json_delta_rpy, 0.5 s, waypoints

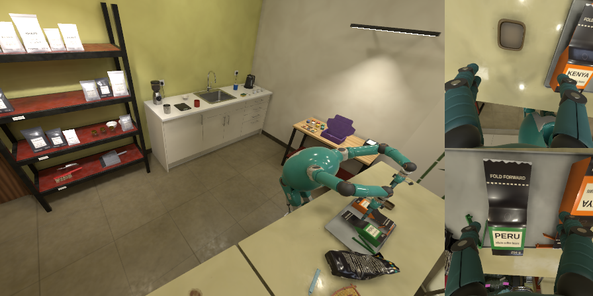R 490 -164 138, 0 0 -100, 0 100 0, 126, tips 0 -75 146, 12 74 147, -12 74 147. L 523 223 180, 0 0 -100, 0 -100 0, 126, tips 0 75 145, 12 -74 147, -12 -74 147. Base. Camera 400 -1550 1227, -59 55 -59, 63 77 8

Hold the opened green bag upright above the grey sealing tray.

{"right": {"position": {"x": 0.9, "y": -8.8, "z": 4.1}, "rotation": {"roll": 0.1, "pitch": 0.0, "yaw": 0.0}}, "left": {"position": {"x": -11.2, "y": -25.5, "z": -4.0}, "rotation": {"roll": -0.3, "pitch": -2.5, "yaw": -0.5}}, "base": {"forward": 0.0, "left": 0.2, "turn_left": -0.1}}
